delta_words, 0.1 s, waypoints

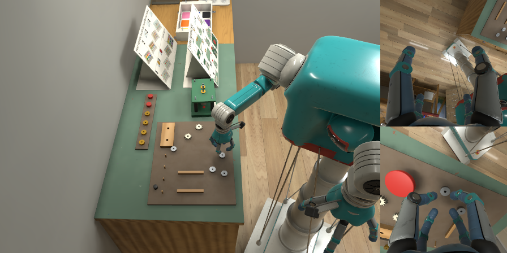R 74 1083 774, 0 100 1, -42 1 -91, 37, tips 0 -25 123, 25 0 124, 0 25 123, -25 0 123. L 276 658 264, 0 100 0, -88 0 48, 126, tips 0 73 123, 73 0 123, 0 -73 123, -73 0 123. Base. Camera 1165, -4 77 64, 100 6 0

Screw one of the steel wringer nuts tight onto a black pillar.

R right 4 down 13 near 2 ccw 1 open 1i500500500m500500500r500500500 L right 0 B499500500
